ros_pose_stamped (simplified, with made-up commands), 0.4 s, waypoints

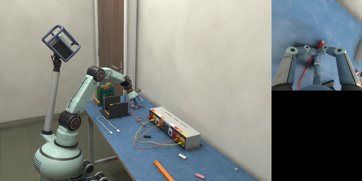R 609 -20 804, 26 -44 -86, -51 -82 26, 0, tips 0 -8 132, 5 3 131, -7 6 133. Base. Camera -724 -1490 1669, 62 71 -34, 76 -65 2
pose: {position: {x: 0.6092, y: -0.0203, z: 0.8038}, orientation: {x: 0.935, y: -0.235, z: 0.188, w: 0.188}}
gripper: {position: 0.0000}
thumb: {thumb_x: 0.0000, thumb_y: -0.0085, thumb_z: 0.1321}
index: {index_x: 0.0055, index_y: 0.0029, index_z: 0.1307}
middle: {middle_x: -0.0070, middle_y: 0.0062, middle_z: 0.1330}
base: {forward: 0.0000, left: 0.0000, turn_left: 0.000}

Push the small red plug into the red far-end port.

pose: {position: {x: 0.6097, y: -0.0218, z: 0.7997}, orientation: {x: 0.935, y: -0.234, z: 0.187, w: 0.190}}
gripper: {position: 0.0081}
thumb: {thumb_x: 0.0000, thumb_y: 0.0074, thumb_z: 0.1193}
index: {index_x: -0.0126, index_y: -0.0072, index_z: 0.1138}
middle: {middle_x: 0.0131, middle_y: -0.0076, middle_z: 0.1116}
